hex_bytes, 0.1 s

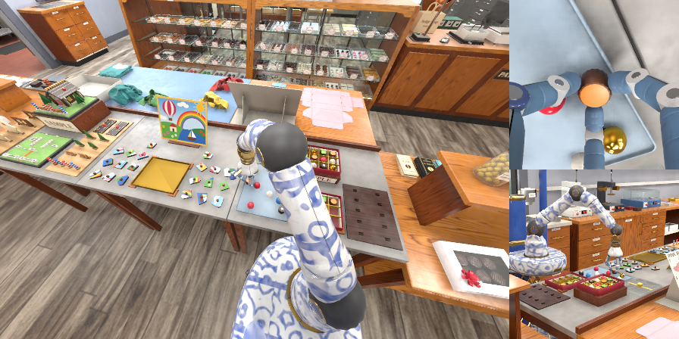R -30 692 463, 0 100 0, -29 0 96, 28, tips 0 -22 146, 19 11 146, -19 11 146. Base. Camera 714, 0 80 61, 100 0 0

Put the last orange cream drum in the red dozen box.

800800800800800800ED18008117FA7F37FB7FA80D7FA7FA800800800
